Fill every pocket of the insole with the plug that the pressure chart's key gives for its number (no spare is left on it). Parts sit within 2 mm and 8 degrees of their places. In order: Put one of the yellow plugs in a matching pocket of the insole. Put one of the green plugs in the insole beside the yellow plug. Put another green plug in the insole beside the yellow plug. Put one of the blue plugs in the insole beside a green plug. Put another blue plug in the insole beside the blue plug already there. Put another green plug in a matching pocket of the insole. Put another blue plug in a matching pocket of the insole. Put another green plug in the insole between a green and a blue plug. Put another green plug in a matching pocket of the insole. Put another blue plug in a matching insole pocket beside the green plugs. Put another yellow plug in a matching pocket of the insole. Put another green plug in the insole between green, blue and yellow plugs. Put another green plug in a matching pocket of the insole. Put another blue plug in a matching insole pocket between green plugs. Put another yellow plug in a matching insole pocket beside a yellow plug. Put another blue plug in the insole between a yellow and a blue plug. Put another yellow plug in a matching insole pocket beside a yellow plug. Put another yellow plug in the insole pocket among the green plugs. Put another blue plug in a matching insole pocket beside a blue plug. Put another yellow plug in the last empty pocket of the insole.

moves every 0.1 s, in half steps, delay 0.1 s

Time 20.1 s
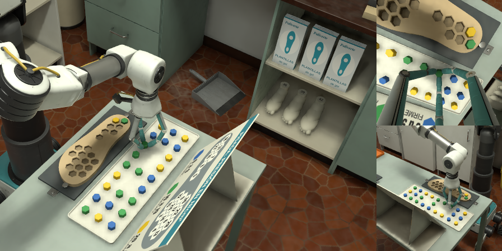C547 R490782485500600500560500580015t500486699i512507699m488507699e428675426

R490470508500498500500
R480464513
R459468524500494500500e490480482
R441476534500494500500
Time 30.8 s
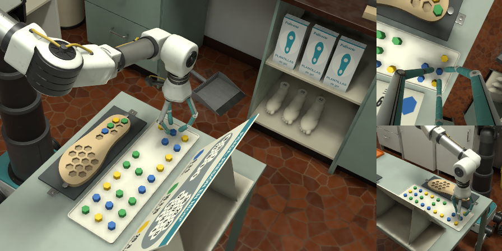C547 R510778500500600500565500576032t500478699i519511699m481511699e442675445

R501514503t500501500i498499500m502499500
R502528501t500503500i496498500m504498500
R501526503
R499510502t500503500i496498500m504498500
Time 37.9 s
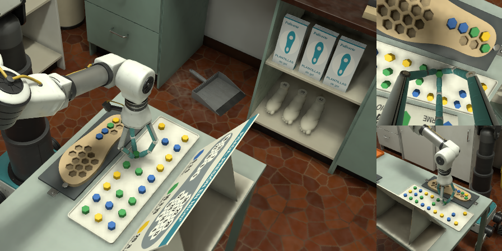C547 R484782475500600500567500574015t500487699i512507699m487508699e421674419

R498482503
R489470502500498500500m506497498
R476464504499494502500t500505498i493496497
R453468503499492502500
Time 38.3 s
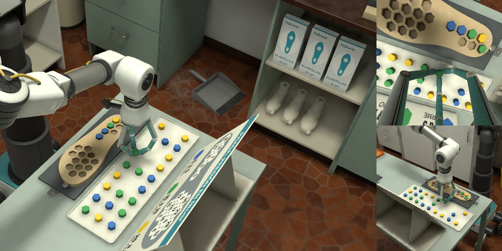C547 R483778476501600500566500575015t500487699i512507699m487508699e420673418

R432476507500490500500
R409486506500488500500m506496498e452490463
R397492506500488500500e445492460
R390498506499488502500m507496498e441498463
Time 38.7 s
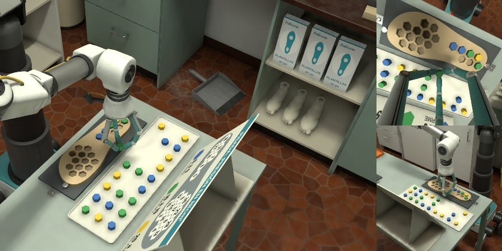C547 R470774476501600500561500579015t500487699i512507699m487507699e414670412

R389500508499490502500t500505499i492495498e437504465
R396500508501488503500i492495497e441504470
R410498507502488501500t500506498e445504475
R433502505500490500500m508496497e457506482
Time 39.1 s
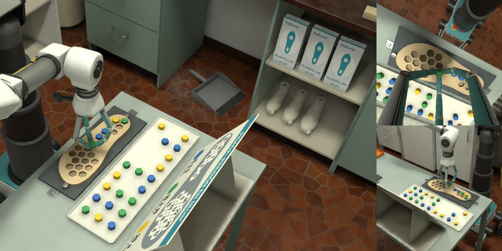C547 R450774477500600500555500583015t500487699i512507699m487507699e404670406

R452506505500492500500e473502490
R473504505e484502495
R491502504499498502500i491495497m508495497
hold
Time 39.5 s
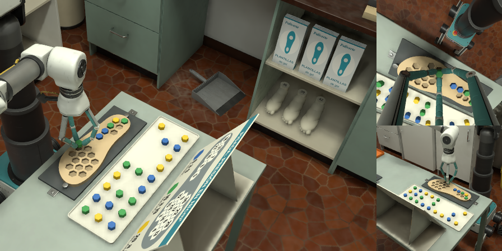C547 R442775477501600500551500586015t500487699i512507699m487508699e398671404

R501498503
hold
R499498502
R499506502
R497512501
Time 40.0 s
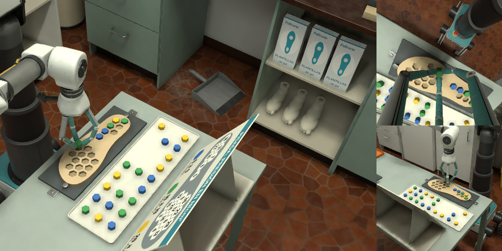C547 R442775477500600500551500586015t500487699i512507699m487507699e398671404

R496516502
R499514502
hold
hold
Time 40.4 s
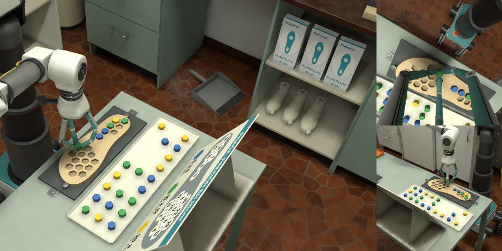C547 R442778477500600500551500586015t500487699i512507699m487507699e398673404

hold
R499502502t500504499i493496498m506497498
Rt500501499i498499499m502499499
Rt500499500i501500500m499500500
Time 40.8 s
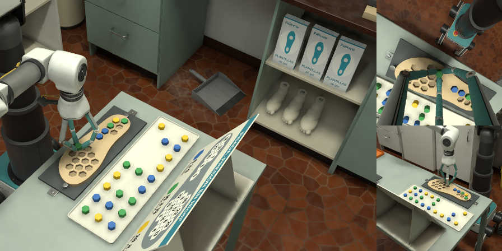C547 R442779477500600500551500586015t500487699i512507699m487508699e398673404

R501498503t500499500i501501500m499500500
R503488502500504500500t500498500i502501500m498501500
R510478499500508500500t500498500i502501500m498501500
R527476491500514500500t500494500i505503500m495503500
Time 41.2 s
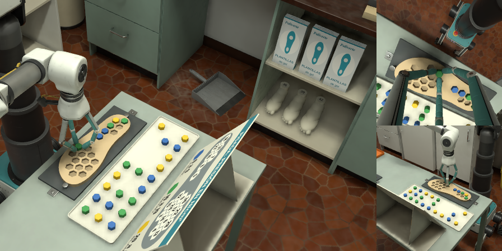C547 R442779477500600500552500586019t500485699i513508699m485508699e398673404

R546482484500518500500i505503500m497502500
R571492474500520500500t500496500m497502500
R591496465500522500500
R601498460500522500500t500499500e533484511
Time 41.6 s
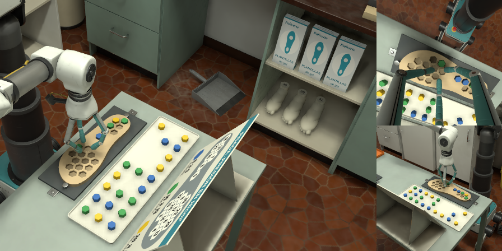C547 R450775474500600500560500580030t500479699i519511699m481511699e400671405

R603496461498522499500e538486515
R604496459498522499500e539488517
R603498461498522499500e539494520
R603498461499522497500e540496523
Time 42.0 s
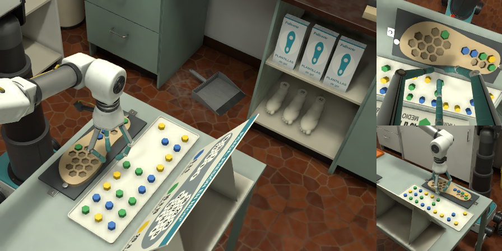C547 R468775466499600500571500571031t500478699i519511699m481511699e407669408

R600498462499522497500
R592500463500522500500
R581504469500520500500
R560510476498518499500
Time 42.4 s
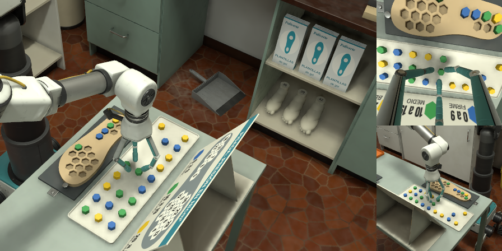C547 R487776458500600500580500560031t500478699i519511699m480511699e415668413

R541512483499516497500
R520508494
hold
R501498503498502499500
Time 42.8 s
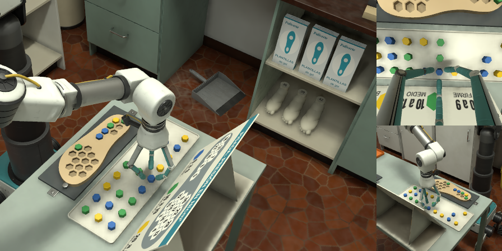C547 R496778455500600501586500551031t500478699i519511699m480511699e420671416

hold
hold
R499514502t500501500i498499500m501499500
R499528502t500503500i496498500m503498500
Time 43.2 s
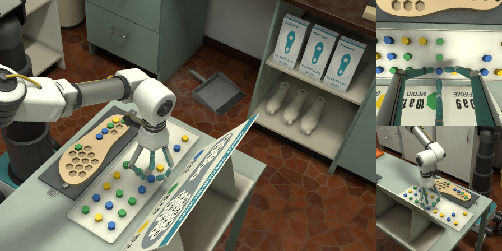C547 R496778455500600500586500551031t500478699i519511699m480511699e420671417

R499524502
R501508503t500503500i496498500m503498500
Rt500503500i496498500m503498500
Rt500503500i496498500m503498500
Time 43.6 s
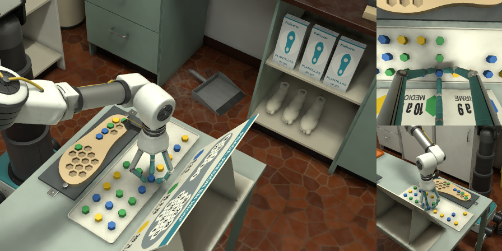C547 R496782454500600500586500551024t500481699i515509699m484509699e420673418

Rt500503500i496498500m503498500
Rt500503500i496498500m503498500
Rt500499500i501500500m500501500
R499496502t500502499i495497498m505498498
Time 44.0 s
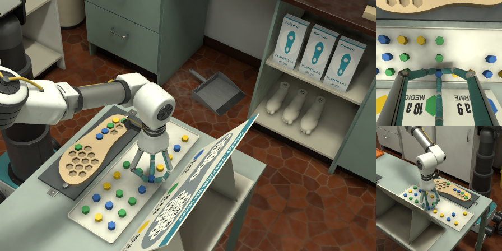C547 R496782455500600500586500551017t500484699i511507700m486508699e420673418

R499490502t500506498i490494496m509495497
R496482502m509495497
R489470507500496500500e494478487
R474464512500488500500i492495497
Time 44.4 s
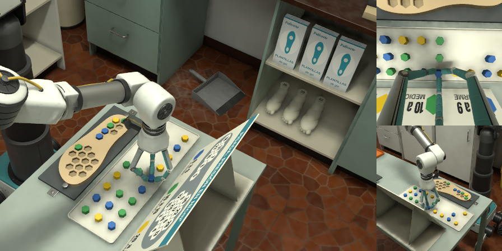C547 R496780455500600500586500551015t500485699i510506699m487507699e420672417

R451466521500480500500
R430476529500474500500
R405486537500472500500
R391494542499470502500
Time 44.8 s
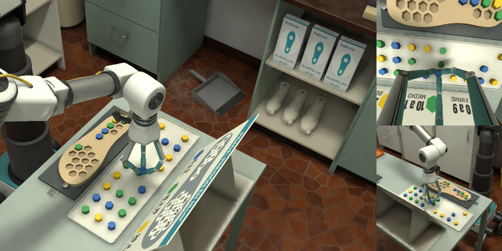C547 R489775458501600500580500559015t500485699i510506699m487507699e416668413

R380498547501470503500e447498469
R380498547501468503500e450494471
R390498544502470501500
R404498539500470500500
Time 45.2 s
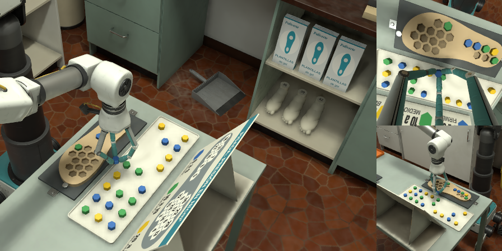C547 R468774465500600500567500574015t500485699i510506699m487507699e406668407

R429502531500472500500
R451506521499476502500
R474506512
hold
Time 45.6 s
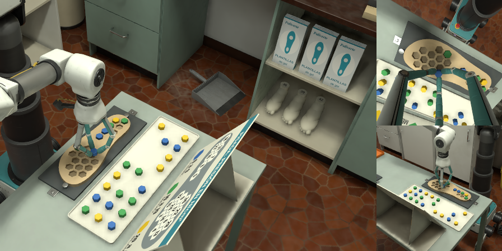C547 R453775471501600500553500585015t500485699i510506699m487507699e400669404

hold
hold
hold
R500504504
R498512506
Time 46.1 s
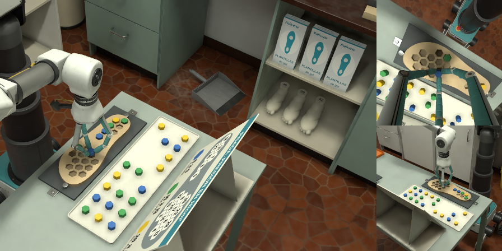C547 R452775471500600500551500586015t500485699i510506699m487507699e400669404

R498516506
R500514504
R500508504
hold
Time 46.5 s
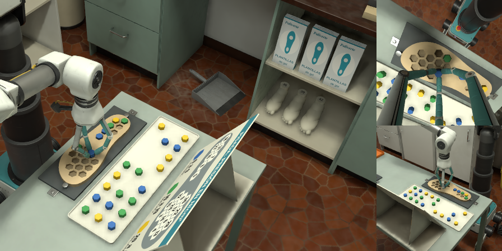C547 R452778471500600500551500586015t500485699i510506699m487507699e401671405

R499500502
hold
hold
Rt500503499i496498499m504498499
R501500503t500499500i499500500m500500501
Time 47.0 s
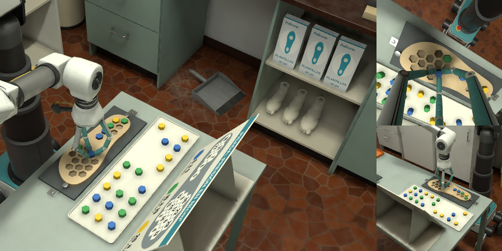C547 R452779471500600500551500586015t500485699i510506699m487507699e401671405

Ri501500500m499500500
R501498503500498500500t500498500i501501500m499501500
R503488502500494500500t500498500i502501500m498501500
R509478501500488500500t500497500i503502500m498502500
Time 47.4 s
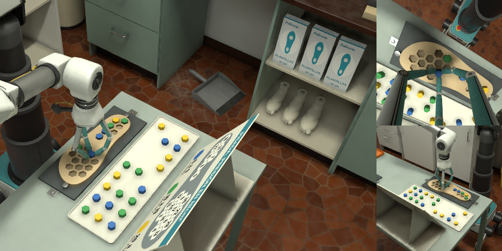C547 R452779471500600500551500586018t500483699i512506699m486508699e401671405

R527476495500478500500t500496500i507504500m496503500
R546484491500472500500e527470505
R572492487500468500500t500498501m497502500
R589496483500466500500
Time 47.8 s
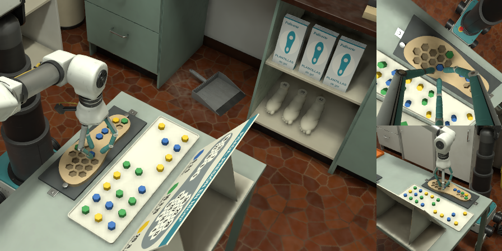C547 R456776470500600500540500591029t500479699i518510699m482510699e403667405

R592500482500466500500
R582504483500466500500
R561510489500470500500
R542512493498474499500
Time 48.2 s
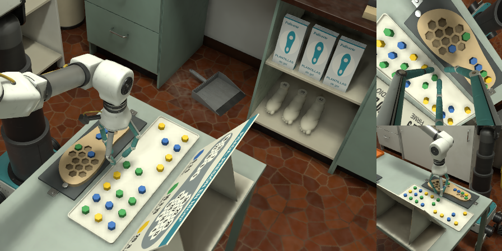C547 R472776467499600500520500598031t500478700i519511699m481511699e413664410

R521508497
R507502500
R501498503501498498500
hold
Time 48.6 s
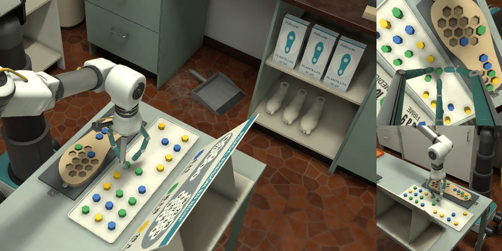C547 R478778465500600500508500600031t500478700i519511699m481511699e416664412

R499498502
R499498502
R499500502t500503500i498499500m502499500
R498514503t500506500i496498500m504497500
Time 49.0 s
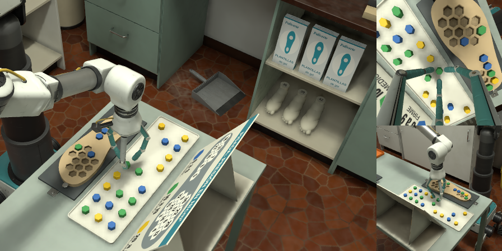C547 R478778465500600500508500600031t500478700i519511699m481511699e416664412

R498528503i496498500
Rt500506500i496498500m504497500
Rt500506500i496498500m504498500
Rt500506500i496498500m504498500
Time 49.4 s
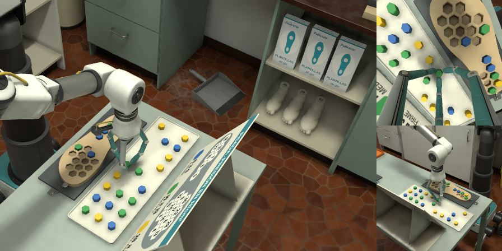C547 R478782466500600501508500600020t500484700i515509699m485508699e416667412

Rt500501500i499500500m501500500
Rt500504498i495496498m506497498
Rt500508497i490493496m510493496
Rt500508497
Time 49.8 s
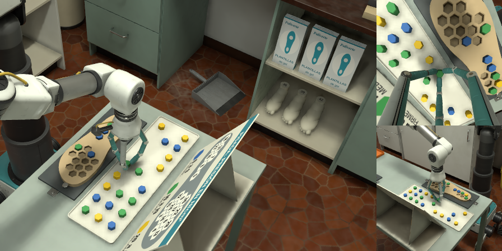C547 R478782466500600500508500600016t500487700i513508700m487508700e416667412

R501496503
R501490503i491495496m509495496
R498480503500502500500e500484496
R490470505500506500500
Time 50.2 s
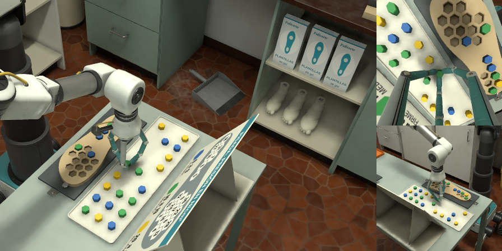C547 R478781466500600500508500600014t500488699i513507699m487507699e416667412

R477464509498512499500
R457468520499522502500
R437476529499528502500
R417486535500532500500
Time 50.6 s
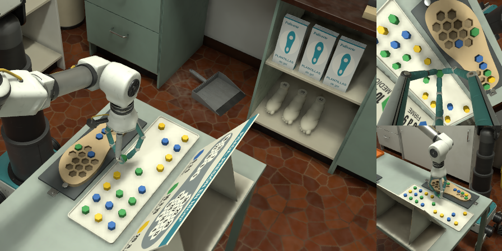C547 R474776467500600500515500599014t500488699i513508699m487508699e414663410

R404494539500534500500
R404496539500534500500
R417498535500534500500e462520485
R437502529500530500500
